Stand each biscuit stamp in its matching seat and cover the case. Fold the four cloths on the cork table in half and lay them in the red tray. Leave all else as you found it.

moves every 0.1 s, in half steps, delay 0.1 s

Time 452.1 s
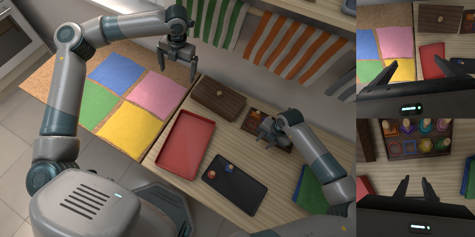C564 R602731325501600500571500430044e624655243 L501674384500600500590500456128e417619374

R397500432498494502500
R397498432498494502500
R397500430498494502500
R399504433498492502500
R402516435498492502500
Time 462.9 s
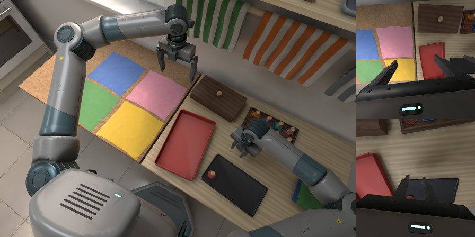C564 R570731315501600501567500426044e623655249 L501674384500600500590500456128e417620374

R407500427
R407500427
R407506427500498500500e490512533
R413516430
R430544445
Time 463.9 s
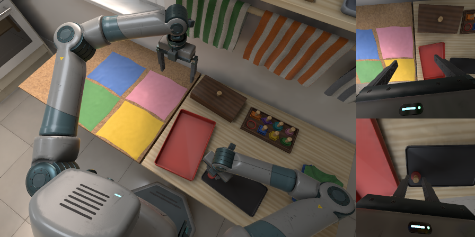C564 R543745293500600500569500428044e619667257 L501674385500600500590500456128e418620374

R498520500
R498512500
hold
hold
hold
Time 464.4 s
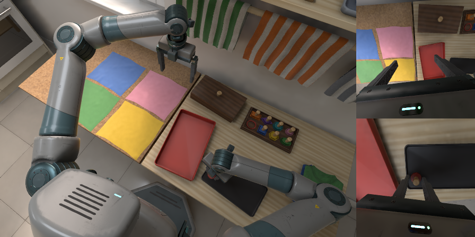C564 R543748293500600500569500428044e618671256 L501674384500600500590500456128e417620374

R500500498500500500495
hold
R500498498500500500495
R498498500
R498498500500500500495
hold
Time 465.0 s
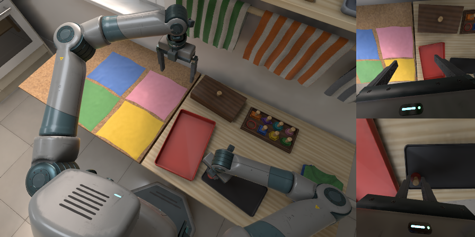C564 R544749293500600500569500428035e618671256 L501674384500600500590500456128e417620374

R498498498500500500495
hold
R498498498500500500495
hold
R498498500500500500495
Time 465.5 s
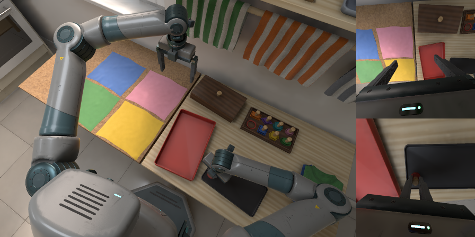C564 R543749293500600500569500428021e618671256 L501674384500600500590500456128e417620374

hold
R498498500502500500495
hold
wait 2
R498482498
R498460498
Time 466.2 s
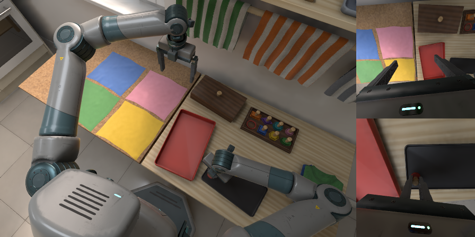C564 R543749293500600500569500428021e618671255 L501674384500600500590500456128e417620374

R498428500e503448512
R502408502e505434510
R517406519498502498500
R535422539
R554450560
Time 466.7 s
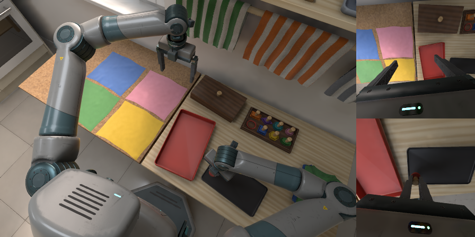C564 R544735294500600501569500428021e620661257 L501674384500600500590500456128e417619374

R567476575
R574492581500502500500
R576496586
R576496586
R576496586502502498500e495490514
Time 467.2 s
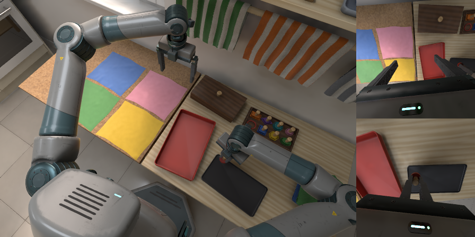C564 R558729310500600499568499427021e621656254 L501674384500600500590500456128e417620374

R574498585
R576498588502502498500
R576498588
R576498588502502498500
R576498586
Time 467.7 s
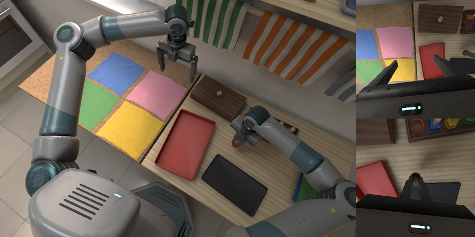C564 R574729328500600499567500426021e620654257 L501674384500600500590500456128e417619374

R574498585
R574498585502502498500
R574498587
R576500586
R572506583502502496500
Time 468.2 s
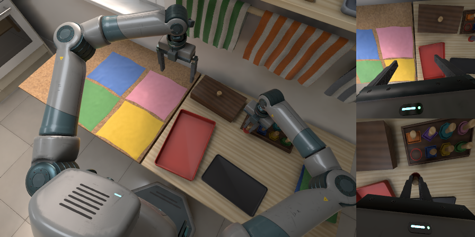C564 R591728347499600499566500425021e616655266 L501674384500600500590500456128e417619374

R557536566e466516560
R539564545e471530548
R521570522e480534529
R507558509
R500540502
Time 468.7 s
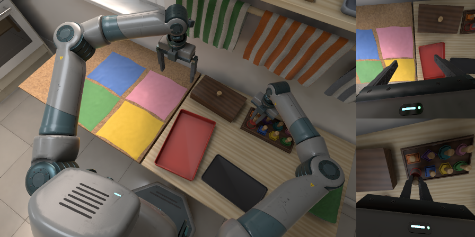C564 R602737360500600499566499425021e610658276 L501674385500600500590500456128e417619374

R496526500500500500500
R496518498
R498510498
R498506498
hold
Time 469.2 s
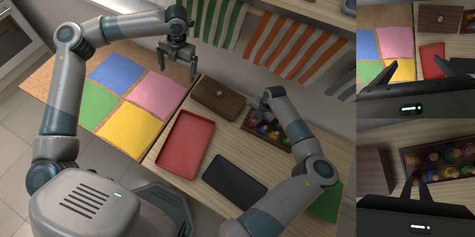C564 R602743360500600499566499425021e609662277 L501674384500600500590500456128e417619374

hold
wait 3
R498500498
R500502498502498500500
R500504496502496500500
R500504496
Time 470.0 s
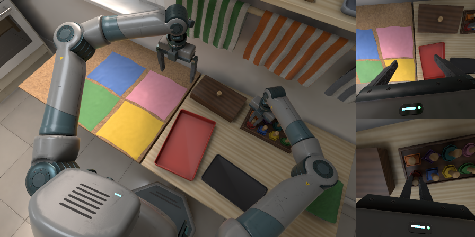C564 R602744360500600500566500425021e609662277 L501674384500600500590500456128e417619374

R498506498
R498506498
R498508500
R498506498
R498506498
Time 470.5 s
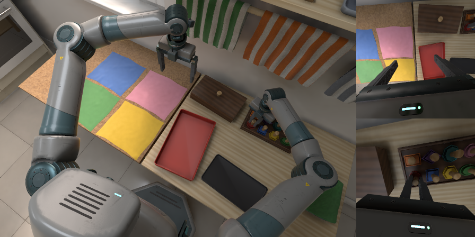C564 R603746360500600500567500426021e610663276 L501674384500600500590500456128e417619374

R498504498
R498498498
hold
hold
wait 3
R498498498500500500527
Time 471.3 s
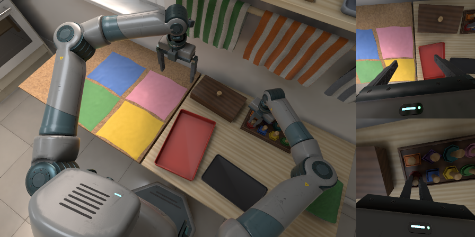C564 R602747360500600500567500426021e610663276 L501674384500600500590500456128e417619374

hold
hold
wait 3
R498478500
R498456500
R498424500
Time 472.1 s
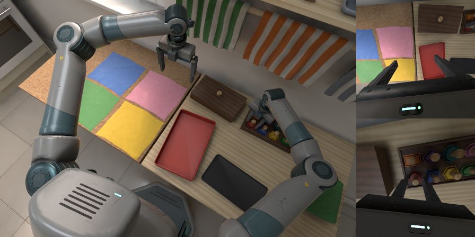C564 R602746360500600500567500426048e610663276 L501674384500600500590500456128e417619374

R494404502
R474404520
R451422541
R427452563
R415476574
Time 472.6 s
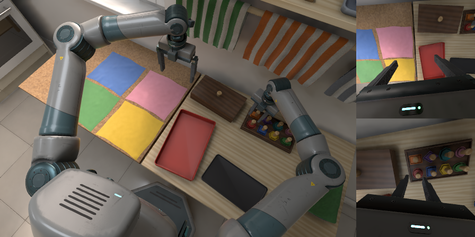C564 R599729363500600501567500426048e609655278 L501674384500600500590500456128e417619374

R408492580
R408498580
R408498580
R408498580
R408498580
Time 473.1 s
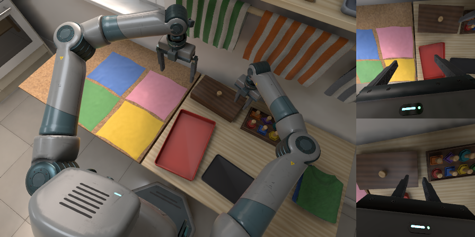C564 R581727380500600500567500426048e595654296 L501674385500600500590500456128e417619374

R410500580
R412508576
R421518569
R444528548
R470534524
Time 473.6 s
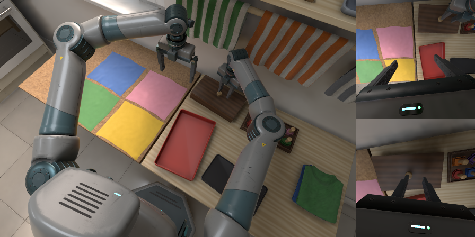C564 R562728397500600499567500426048e573655312 L501674385500600500590500456128e417619374

R489524507
R498512498
hold
hold
hold
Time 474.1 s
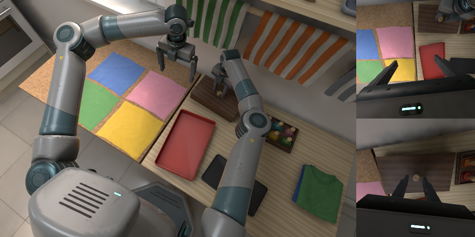C564 R558733400500600500567500426048e566658315 L501674385500600500590500456128e417619374

hold
hold
R502498496
R502498494
hold
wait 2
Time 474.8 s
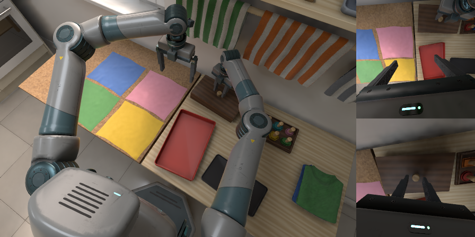C564 R558733400500600500567500426048e567658315 L501674385500600500590500456128e417619374

R500502496
R500506496
R502514496
R502518498
R502522498
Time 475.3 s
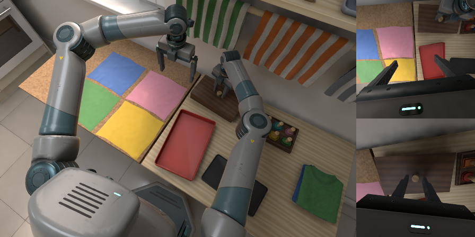C564 R559735400500600500567500426048e567658315 L501674385500600500590500456128e417619374

R502522496
R502518496
R500512496
hold
hold
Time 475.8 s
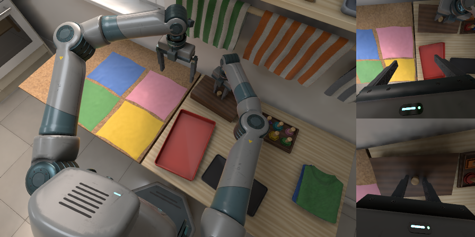C564 R559739400500600500567500426048e566661315 L501674385500600500590500456128e417619374

hold
R498498496500500500460
R500498496500500500460
R500498496500500500464
R500498496
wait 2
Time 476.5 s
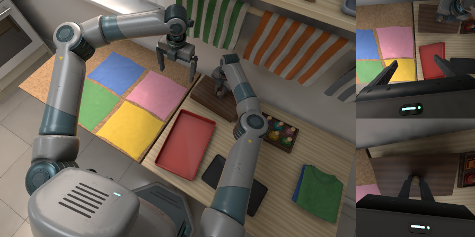C564 R559739400500600500567500426027e565661315 L501674385500600500590500456128e417619374

R500494496
R500488496
R500476496
R498460496
R498440496
R500422496
R505412492
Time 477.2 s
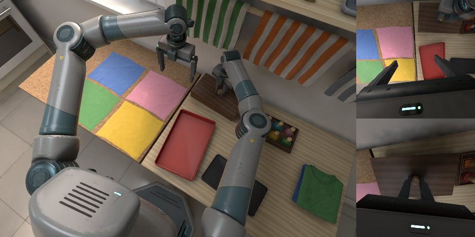C564 R559733400500600500567500426027e566658315 L501674385500600500590500456128e417619374

R511412489
R528430476500498500500
R545448463
R561472454500498500500
R570484449500498502500
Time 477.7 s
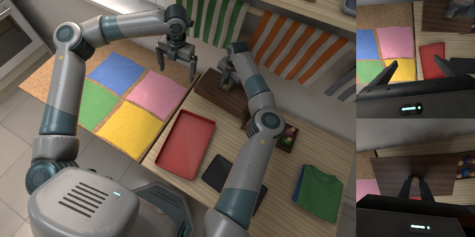C564 R564718397501600500568500426027e573650312 L501674385500600500590500456128e417619374

R572492447500496502500
R572494447
R570496449
R570496449498498500500
R570496449
